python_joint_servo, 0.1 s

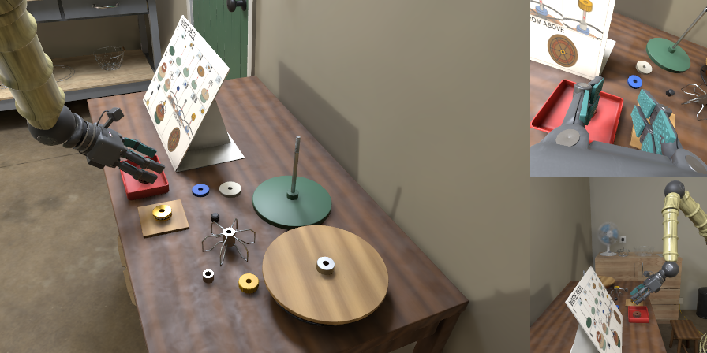R joints 131 -1 27 113 -121 -51 -36, 799 -50 84, 72 -25 -64, -33 -94 0, 58. Torso joints 583. Camera 360 -819 697, 59 54 -60, 70 -72 4
arm.servo_j([2.281, -0.023, 0.467, 1.968, -2.114, -0.883, -0.635])
arm.gripper.move(0.058)
torso.move(0.583)

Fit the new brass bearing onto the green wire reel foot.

arm.servo_j([2.304, 0.016, 0.435, 2.023, -2.100, -0.914, -0.589])
